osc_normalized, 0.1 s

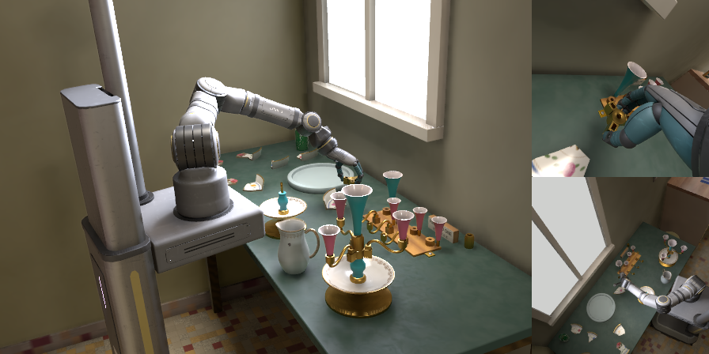R 571 73 107, 19 8 -98, 43 -90 1, 34, tips 13 15 104, 20 61 105, 5 61 105. Base. Camera -374 -1131 761, 44 81 -38, 86 -50 -7

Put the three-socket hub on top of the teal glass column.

[-0.139, 0.022, 0.058, 0.000, 0.003, -0.082, 0.53, 0.000, 0.000, 0.000, 0.000, 0.000, 0.000, 0.000, 0.000, 0.000, 0.000, 0.000, 0.000]
